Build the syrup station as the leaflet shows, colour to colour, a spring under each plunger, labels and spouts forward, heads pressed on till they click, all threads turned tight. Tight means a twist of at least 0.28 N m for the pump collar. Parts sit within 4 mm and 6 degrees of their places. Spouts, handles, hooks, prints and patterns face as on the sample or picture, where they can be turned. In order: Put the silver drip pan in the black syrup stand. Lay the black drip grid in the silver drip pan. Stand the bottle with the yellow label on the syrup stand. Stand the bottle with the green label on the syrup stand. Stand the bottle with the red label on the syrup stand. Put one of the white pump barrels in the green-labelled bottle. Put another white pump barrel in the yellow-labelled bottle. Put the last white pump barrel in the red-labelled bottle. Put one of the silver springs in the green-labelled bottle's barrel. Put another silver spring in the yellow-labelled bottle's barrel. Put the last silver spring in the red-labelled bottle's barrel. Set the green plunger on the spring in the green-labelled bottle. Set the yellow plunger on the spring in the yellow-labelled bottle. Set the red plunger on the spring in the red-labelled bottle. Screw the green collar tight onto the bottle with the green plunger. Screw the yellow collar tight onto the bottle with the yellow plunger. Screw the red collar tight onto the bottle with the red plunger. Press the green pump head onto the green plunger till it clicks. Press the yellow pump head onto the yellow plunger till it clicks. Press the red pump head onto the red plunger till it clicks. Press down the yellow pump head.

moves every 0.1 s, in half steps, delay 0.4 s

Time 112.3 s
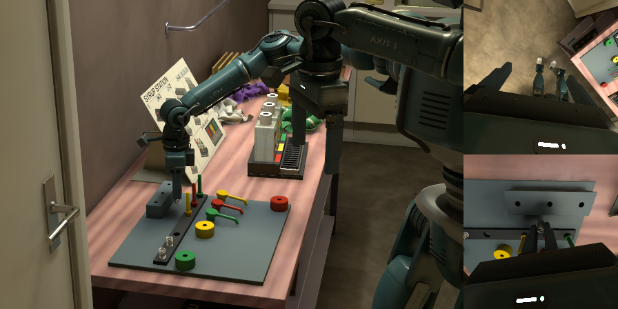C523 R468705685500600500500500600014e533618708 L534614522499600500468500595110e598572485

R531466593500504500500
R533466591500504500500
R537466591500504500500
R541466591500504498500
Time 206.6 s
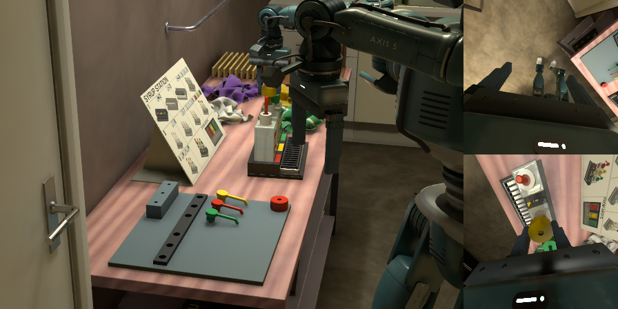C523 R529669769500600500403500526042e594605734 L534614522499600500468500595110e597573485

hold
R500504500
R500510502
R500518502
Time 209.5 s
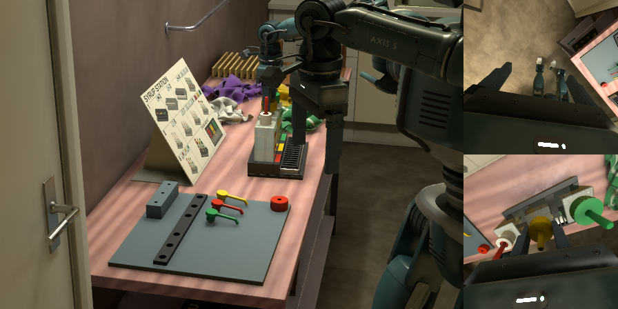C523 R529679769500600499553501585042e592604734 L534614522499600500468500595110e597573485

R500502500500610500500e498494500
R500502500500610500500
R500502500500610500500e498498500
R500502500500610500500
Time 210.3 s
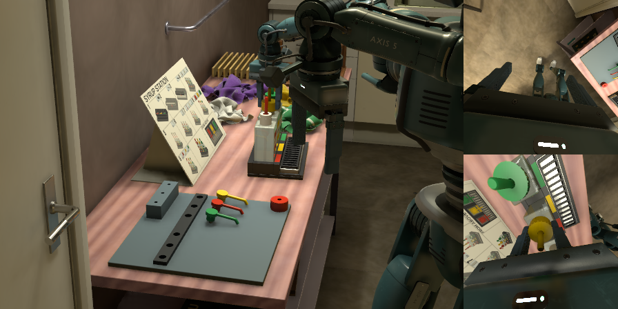C523 R529679769500600500581500442042e591602734 L534614522499600500468500595110e597573485

R500502500500564500500
R500502500500522500500
hold
R500502500500500500500
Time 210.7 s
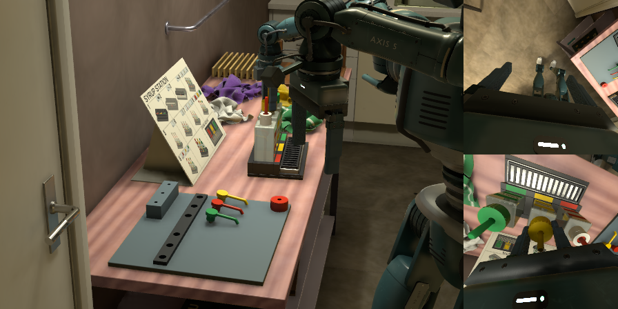C523 R529680769500600500513500401042e590601734 L534614522499600500468500595110e597573485

R500502500500500500511
hold
R500500500
hold
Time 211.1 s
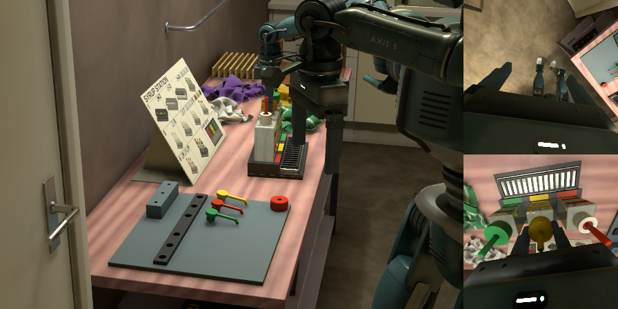C523 R529680769500600499495499400042e590601734 L534614522499600500468500595110e597573485

R500500500500492500500
R500500500500456500500
R500500500500418500500e500508502
R500500500500400500500
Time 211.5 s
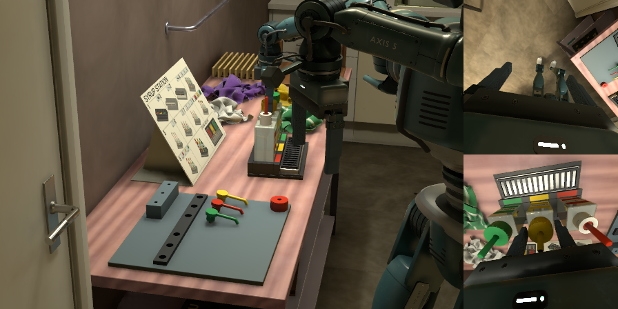C523 R529680769500600499494499400053e590601734 L534614522499600500468500595110e597573485

R500500502500396500500
R500500500500396500500e504508500
R500498500500396500500
R500500500500394500500
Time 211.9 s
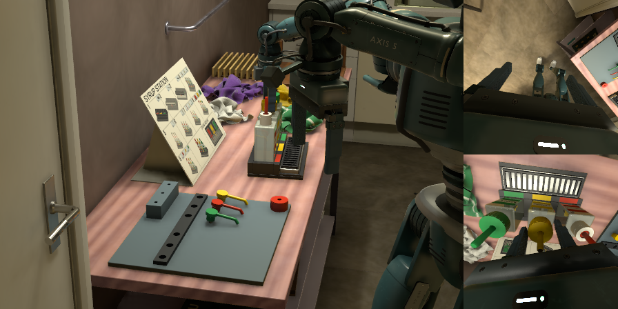C523 R529680769500600499535499406053e590602734 L534613522499600500468500595110e597573485

R500500500500396500500e502504500
R500500500500396500500
R500500500500396500500e504508500
R500500500500396500500
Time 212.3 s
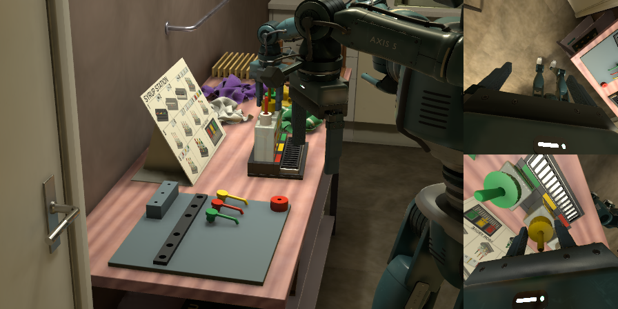C523 R529680769500600500591500459053e591603734 L534614522499600500468500595110e597573485

R500500500500396500500
R500498500500396500500e504506500
R500500500500396500500
R500500500498394500500
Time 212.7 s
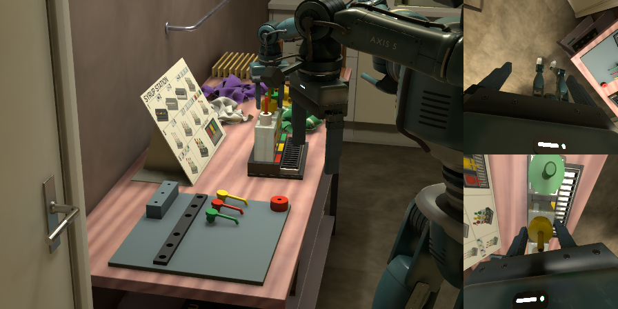C523 R529680769500600500594500534053e591604734 L534614522499600500468500595110e597573485

R500500502498394500500e500506500
R500500500500396500500
R500500500500396502500
R500500500500396500500e502502500
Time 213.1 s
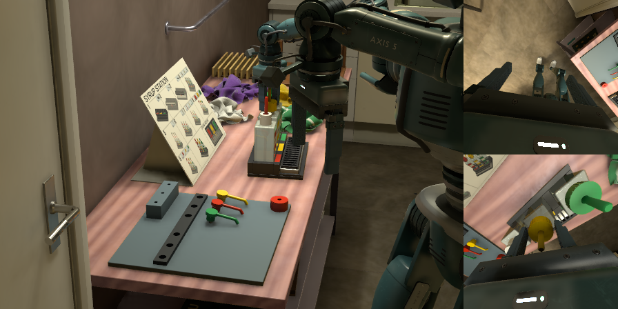C523 R529680769500600500543500590053e591605734 L534614522499600500468500595110e597573485

R500500502500396500500
R500500500500394500500e502508502
R500500500500396500500
R500500500500396500500
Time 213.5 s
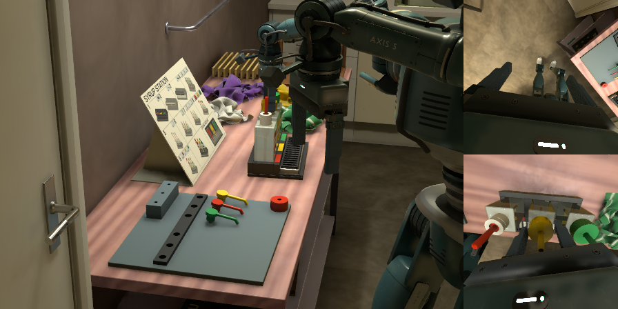C523 R529680769500600499467501594053e592606734 L534614522499600500468500595110e597573485

R500500500500402500500e500502502
R500500500500438500500
R500500500500478500500
hold
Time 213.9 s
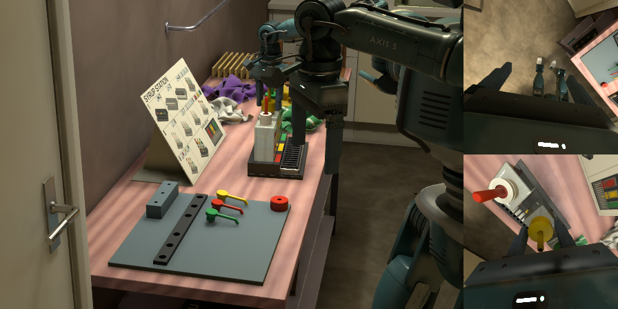C523 R529680769500600499410500543053e592606734 L534614522499600500468500595110e597573485

R500500500500500500489
hold
hold
R500500500500500500497
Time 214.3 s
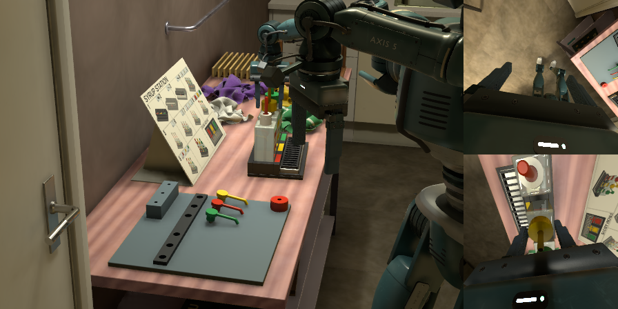C523 R529680769500600499400500507053e592607734 L534614522499600500468500595110e597573485

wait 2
R500500500500508500494
R500500500500546500500
R500500500500588500500e500500502
R500500500500608500500
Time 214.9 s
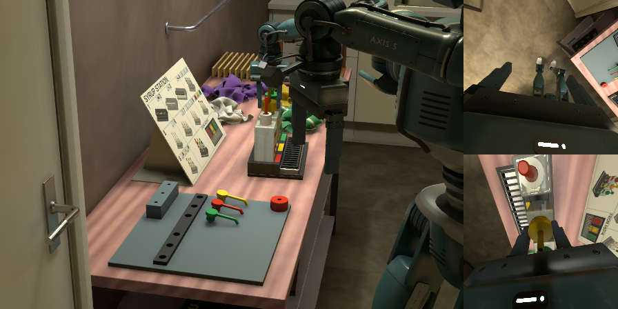C523 R529680769500600499400500507042e592607734 L534614522499600500468500595110e597573485

R500500500500610500500
R500500500500612500500e496498502
R500500500500612500500
R500500500500610500500e500498500
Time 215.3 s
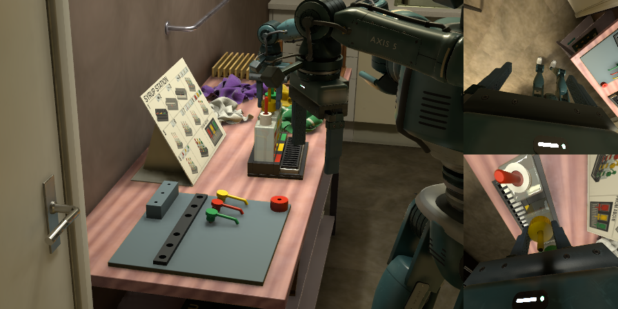C523 R529680769500600499413500549042e592606734 L534614522499600500468500595110e597573485

R500500500500612500500
R500500500500612500500e502502500
R500500500500610500500
R500500500500610500500
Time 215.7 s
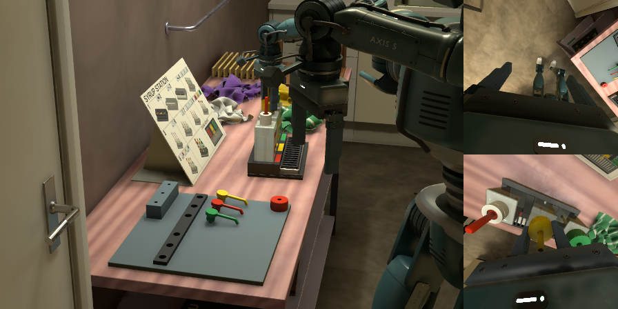C523 R529680769500600499477501597042e592605734 L534614522499600500468500595110e597573485

R498500500500612500500
R498500500500612500500e500498500
R500502500500612500500
R500502500500612500500
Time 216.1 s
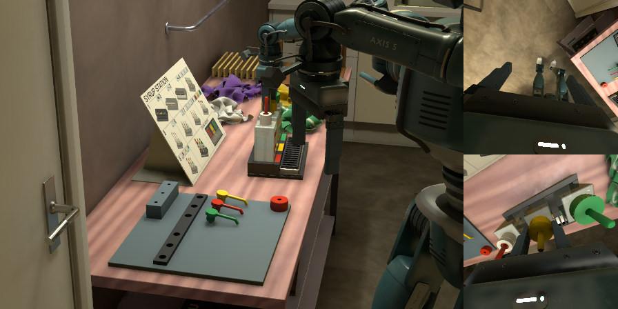C523 R529680769500600499556501583042e591605734 L534614522499600500468500595110e597573485

R500502500500612500500e498494500
R500502500500610498500
R500502500500612498500e498500500
R500502500500610500500
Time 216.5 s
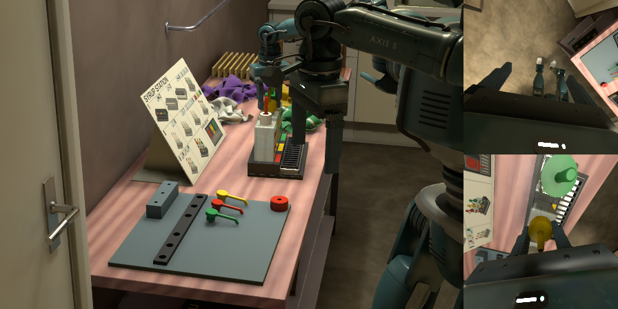C523 R529680769500600499599501513042e591603734 L534614522499600500468500595110e597573485

R500502500500604500500
R500502500500566500500
hold
hold
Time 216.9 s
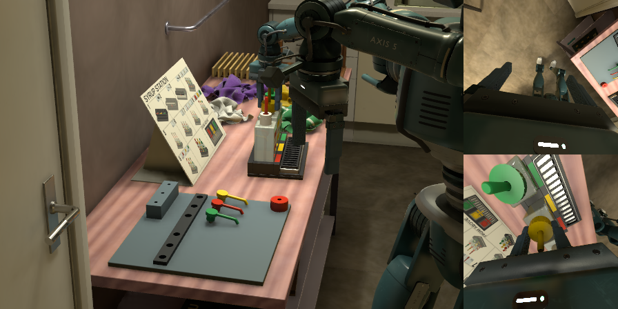C523 R529680769500600499577500436042e591603734 L534613522499600500468500595110e597573485

R500500500500500500500
hold
hold
R500500500500500500511
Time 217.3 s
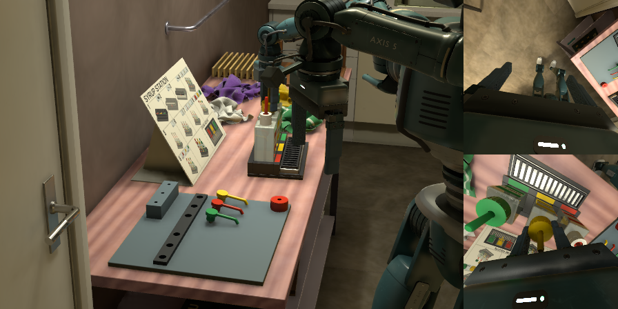C523 R529680769500600499546500411042e590602734 L534614522499600500468500595110e597573485

hold
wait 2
R500500500500492500500
R500500500500454500500e504508500
R500500500500414500500
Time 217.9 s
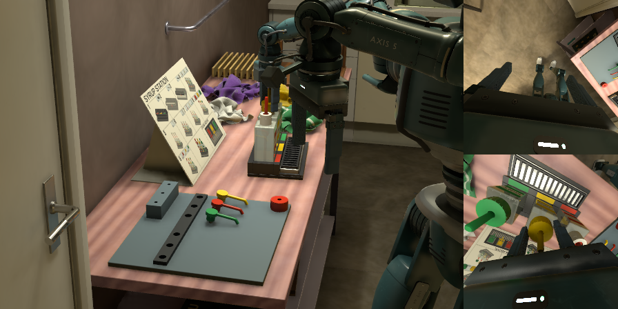C523 R529680769500600499546500411053e590602734 L534614522499600500468500595110e597573485

R500500500500396500500
R500500500500392500500e502506500
R500500500500392500500
R502500502500392500500
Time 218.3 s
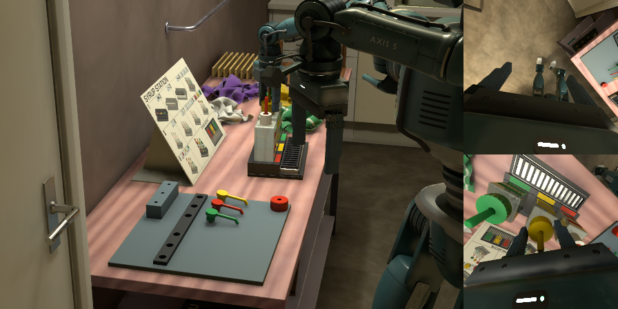C523 R529680769500600499565500424053e591603734 L534614522499600500468500595110e597573485

R500500502500392500500e502506500
R500500500500392500500
R500500500500392500500
R500500500500392500500e504508500
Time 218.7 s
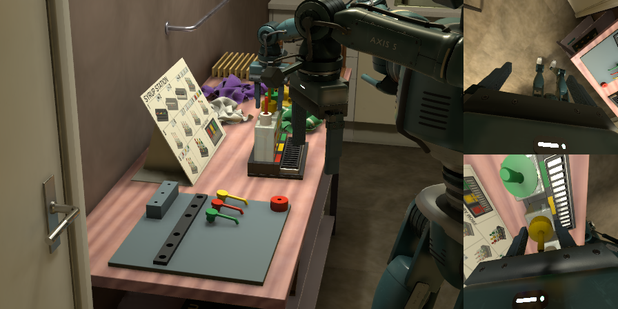C523 R529680769500600499600500495053e591603734 L534614522499600500468500595110e597573485

R498500500500390500500
R500500500500392500500
R500500500500392500500e504506500
R500500500500392500500
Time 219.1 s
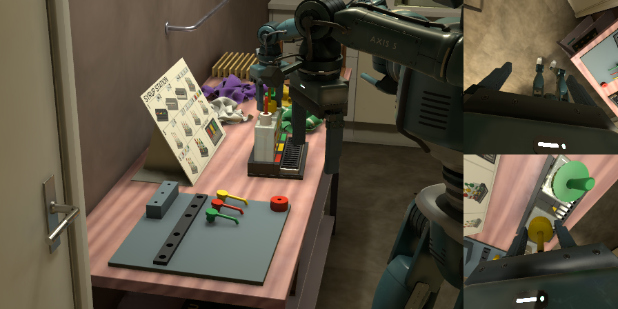C523 R529680769500600499573500569053e591605734 L534614522499600500468500595110e597573485

R500500500500390500500
R500500500498390500500e502504500
R500500500498392500500
R500500500500392500500
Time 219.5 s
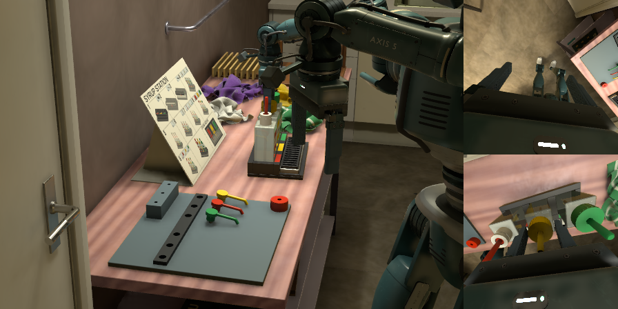C523 R529680769500600500500500600053e592606734 L534614522499600500468500595110e597573485

R500500500500392500500e504504502
R500500500500390500500
R500500500500392500500
R500500500500392500500e502506500 Le498500500
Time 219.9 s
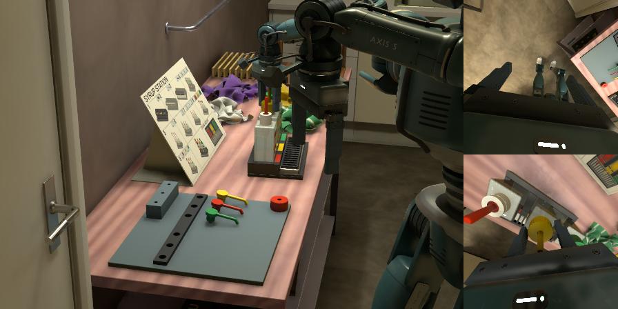C523 R529680769500600499427501569053e592606734 L534614522499600500468500595110e597573485

R500500500500392500500
R500500502500400500500
R500500500500438500500
R500500500500476500500
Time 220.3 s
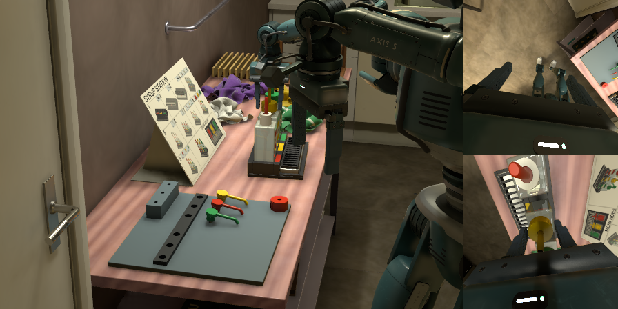C523 R529680769500600500400500494053e592607734 L534614522499600500468500595110e597573485

hold
R500500500500500500488
hold
hold
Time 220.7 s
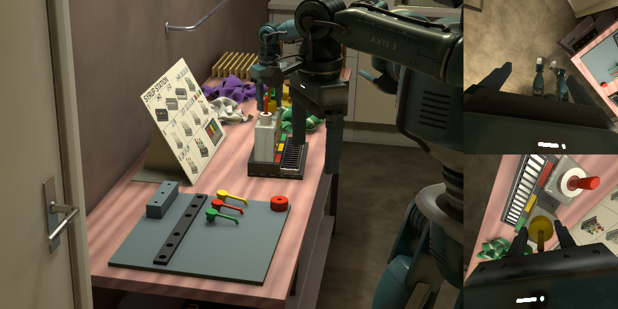C523 R529680769500600500420500440053e592607734 L534614522499600500468500595110e597573485

hold
R500500500500508500492
R500500500500542500500e498506500
R500500500500580500500
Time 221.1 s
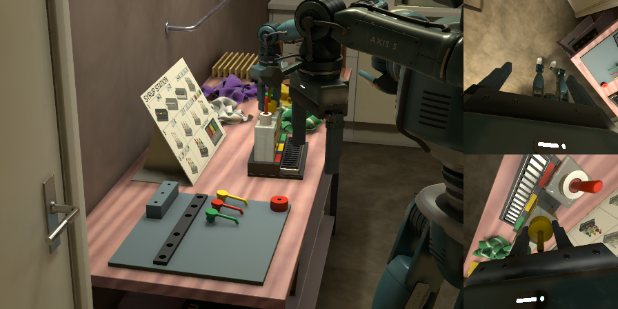C523 R529680769500600500420500439044e592607734 L534614522499600500468500595110e597573485

R500500500500598500500
R500500500500602500500e500498502
R500500500500602500500
R500500500500600500500
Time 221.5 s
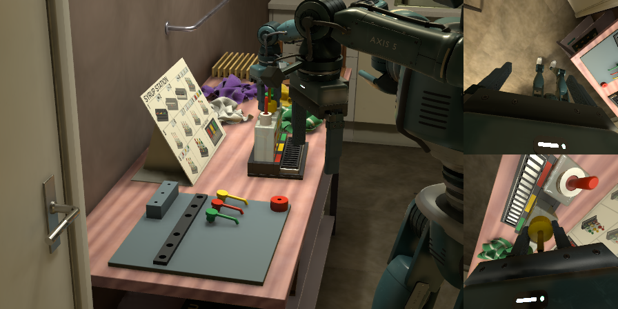C523 R529680769500600500409500458043e592607734 L534614522499600500468500595110e597573485

R500500500500602500500e500498502
R500500500500602500500
R500500500500602500500
R500500500500600500500e502500500
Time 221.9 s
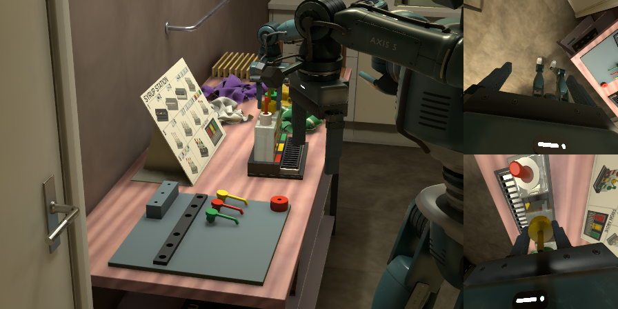C523 R529680769500600500405500532043e592606734 L534614522499600500468500595110e597573485

R500500500500600500500
R500500500500602500500
R498500500500602500500e500498500
R498500500502602500500
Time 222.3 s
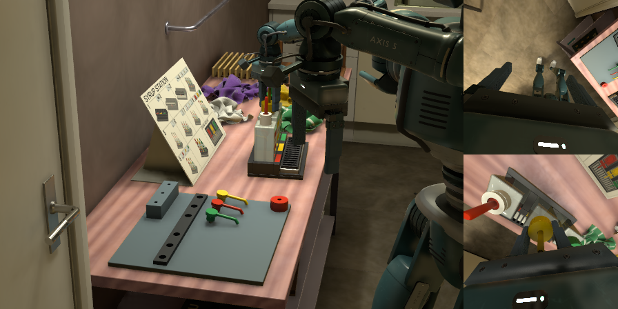C523 R529681769500600499453501588043e591606734 L534614522499600500468500595110e597573485

R500500500502602500500
R500500500500602500500e500498500
R500500500500602500500
R500500500502602500500
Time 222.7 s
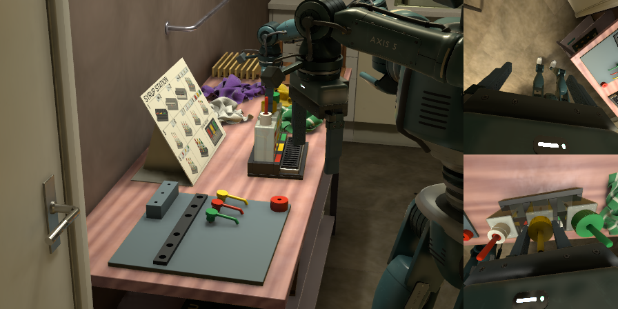C523 R529681769500600499526501596043e591605734 L534613522499600500468500595110e597573485

R500500500502602500500e498498502
R500500502500602500500
R500502502500606500500
R500502502500602500504e498498500
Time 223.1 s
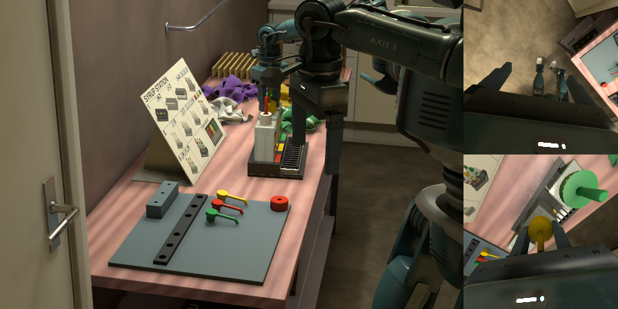C523 R529681769500600499586501551043e591604734 L534614522499600500468500595110e597573485

R500502498500568500500
hold
hold
hold
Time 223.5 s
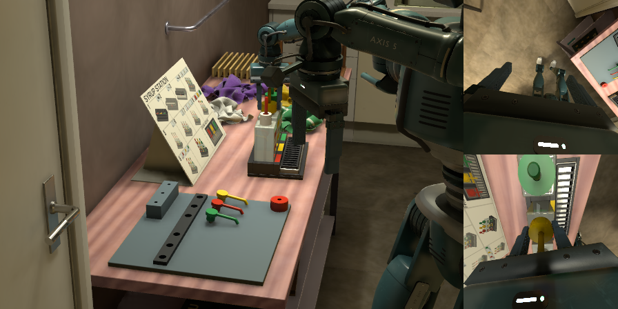C523 R529681770500600500598500482044e591603734 L534614522499600500468500595110e597573485

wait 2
R500500500498532500500
R500502500498554500500
R500502500500542500500
hold
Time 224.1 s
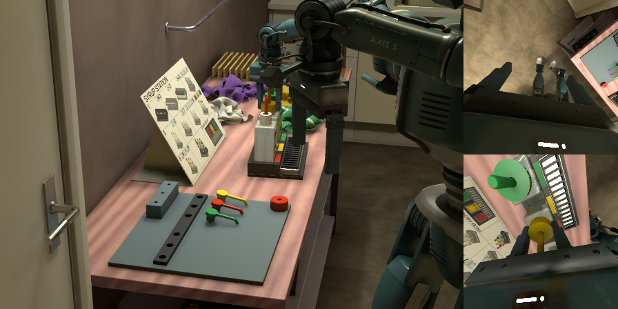C523 R529681769500600500593500464042e591604734 L534614522499600500468500595110e597573485

hold
R500500502500508500500
hold
hold
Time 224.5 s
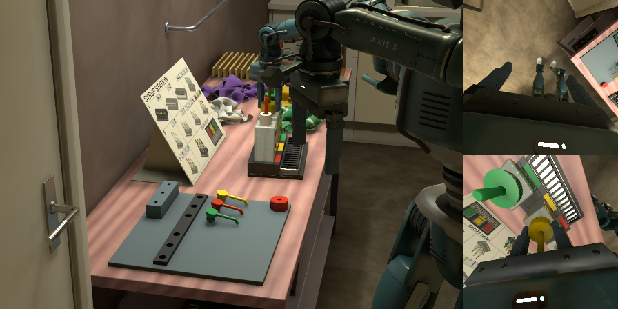C523 R529681769500600499582500443044e590603734 L534614522499600500468500595110e597573485

R500500500500506500512
hold
hold
hold
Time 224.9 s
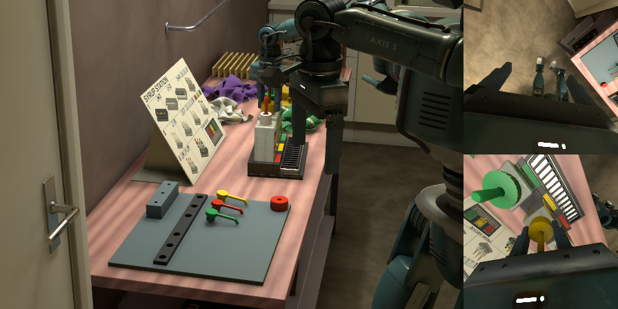C523 R529681769500600499582500442043e590603734 L534614522499600500468500595110e597573485

hold
hold
hold
R500482500
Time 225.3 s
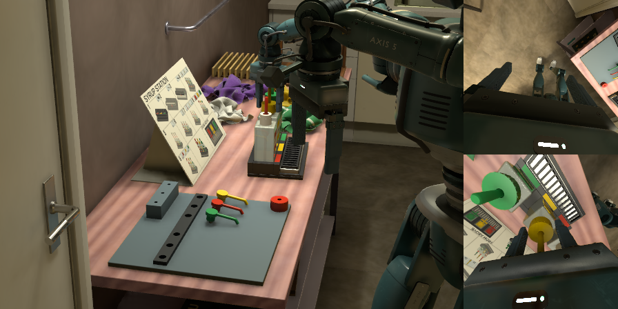C523 R529681769500600499580500441055e590603734 L534614522499600500468500595110e597573485

R500458500500498500503
R500436498500490500500e518492499
R500422492500480500500e516492500
R501420478500472500500e520484499
R501426460500470498500e524484497
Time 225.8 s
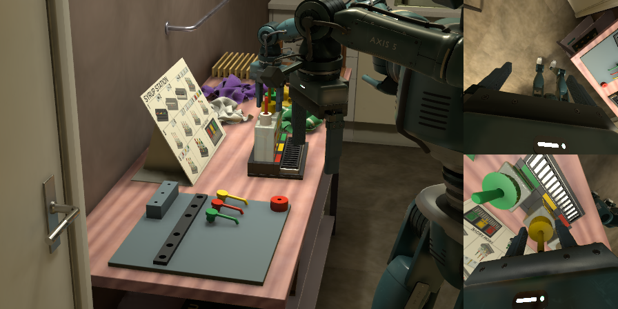C523 R529678769500600499580500440055e592602734 L534614522499600500468500595110e597573485

R502450438500468498500e526490497
R502478422500468500500
R505506408500466500500
R505528400498464500500
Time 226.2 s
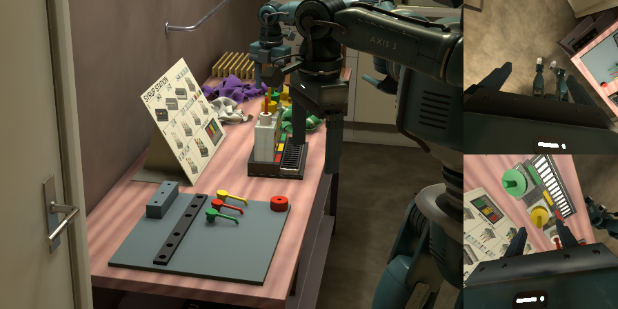C523 R529662766500600499589500454058e596599733 L534614522499600500468500595110e597573485

R503544400498462500500e514506498
R503552404498462500500e506510500
R505558408498462500500e498504500
R505562410500462500500e488504502 Le502496502
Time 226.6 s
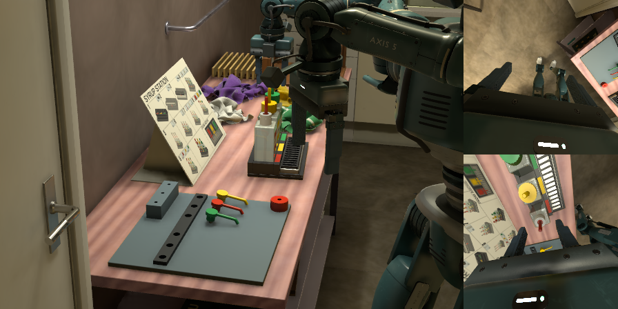C523 R530658748500600500597500478058e603597732 L534614522499600500468500595110e597573485

R503562410500462500500e480506505
R503562410498462500500e466506505
R505566412498462500500e456508505
R505568412500460500500e444510504
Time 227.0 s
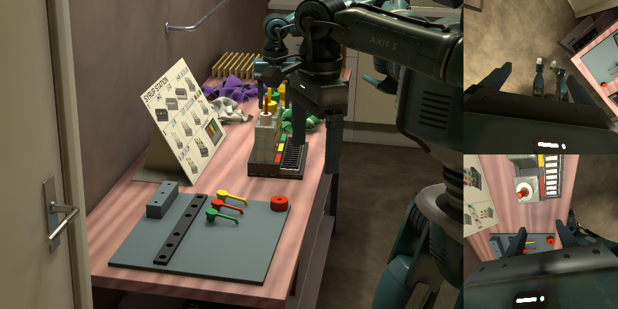C523 R531670728500600500600500507058e602599732 L534614522499600500468500595110e598573485

R503566414500462500500e434510504
R504568416500462500500e424518500
R504570420500462500500e422524498
R504570426498464500500
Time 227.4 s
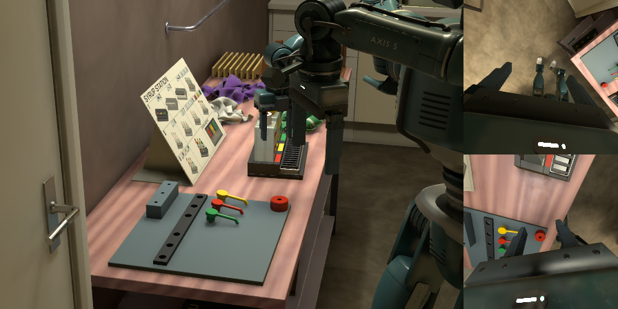C523 R531684708500600500594500535058e593600734 L534614522499600500468500595110e598572485

R501558450498474500500
R501542474500486500500
R500522488500494502500
hold
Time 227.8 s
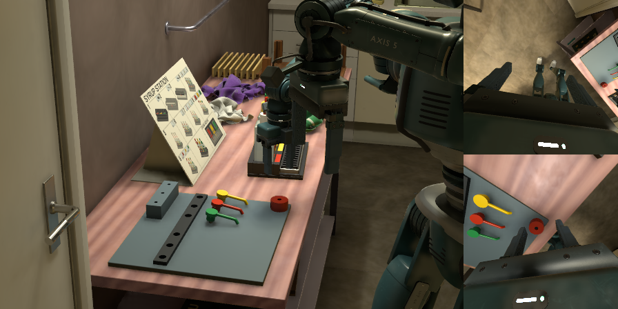C523 R532700690500600501579499561058e575605732 L534614522499600500468500595110e598572485

hold
hold
R500510500
R500522500
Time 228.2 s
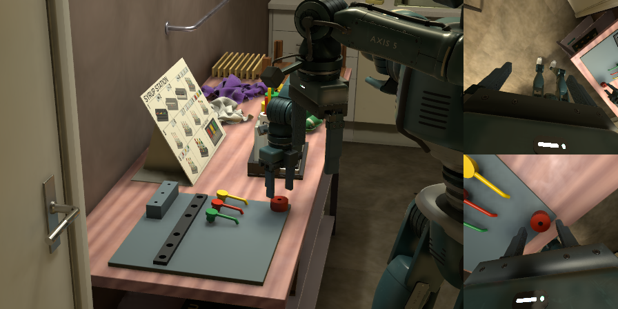C523 R532707685500600500573500568058e569607731 L534614522499600500468500595110e598572485

R500532502
R500534500
R500530500
R500522500
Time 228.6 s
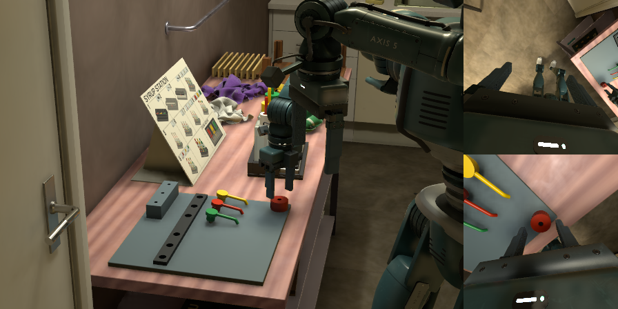C523 R532709685500600500573500568058e568608731 L534614522499600500468500595110e598572485

R500512500
hold
hold
R500500502500500500483
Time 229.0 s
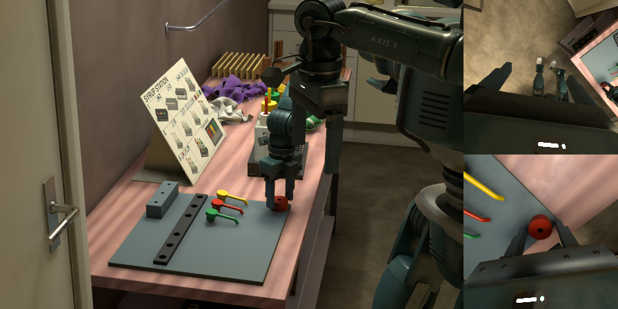C523 R532715685500600500573500568058e563610729 L534614522499600500468500595110e598572485

hold
R500500500
hold
hold
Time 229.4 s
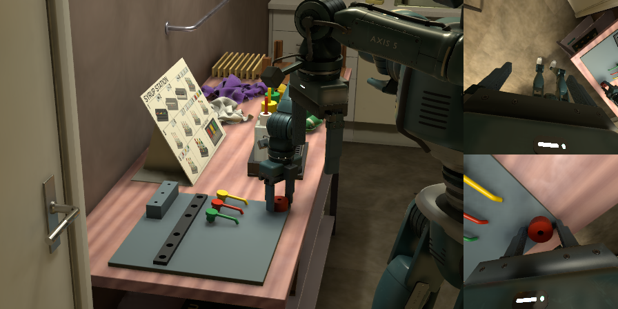C523 R532716685500600500573500568058e563610729 L534614522499600500468500595110e598572485

hold
R500480502500494500490
R498458506500488500490
R497438520500476500490
R497430536500466500500
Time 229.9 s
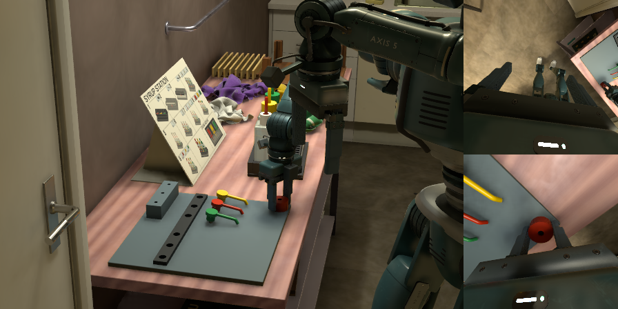C523 R532716685500600500573500568043e563610729 L534614522499600500468500595110e598572485

R495430546500462500500
R494432552500462500500
R494436556500462500500e564482504
R492438560500460500500e560484502
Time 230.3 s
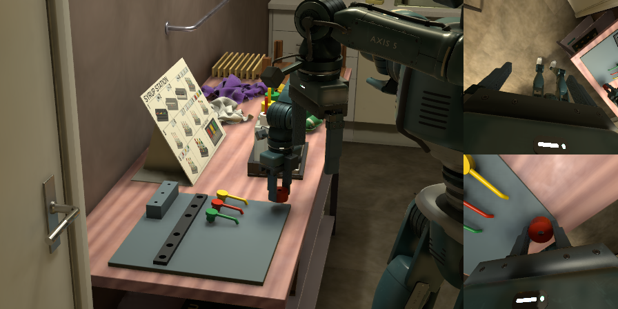C523 R532706688499600500563500577043e574605732 L534614522499600500468500595110e598572485

R492442562500460500500e554488500
R494442564500462500500
R494442566500462500500
R492444564502460500500
